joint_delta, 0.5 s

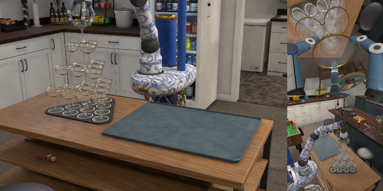R joints -20 32 -71 54 43 100 -16, 563 -106 448, 25 5 -97, 93 -28 22, 72, tips 0 -45 146, 37 21 146, -39 21 146. Torso joints 589. Base. Camera 1932 956 633, -84 -45 -31, -47 88 -2

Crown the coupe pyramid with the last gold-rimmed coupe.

R500500499500500501500515t500492500i508505500m493504500 B500500500
